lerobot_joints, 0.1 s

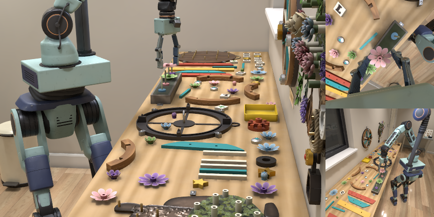R joints -72 33 30 106 -22 47 99, -13 474 941, 1 0 -100, 23 -97 0, 79. Torso joints 373. Base. Camera 1780 -581 1368, -83 47 -29, 50 86 -3
{"j1.pos": -72.0, "j2.pos": 32.5, "j3.pos": 29.8, "j4.pos": 105.9, "j5.pos": -21.6, "j6.pos": 47.5, "j7.pos": 99.3, "grip.pos": 57, "t1.pos": 373.5, "forward.pos": 0.0, "left.pos": 0.0, "turn_left.pos": 0.0}

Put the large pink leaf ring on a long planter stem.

{"j1.pos": -73.7, "j2.pos": 33.0, "j3.pos": 29.5, "j4.pos": 106.6, "j5.pos": -21.9, "j6.pos": 46.3, "j7.pos": 101.1, "grip.pos": 55, "t1.pos": 373.5, "forward.pos": 0.0, "left.pos": 0.0, "turn_left.pos": 0.0}
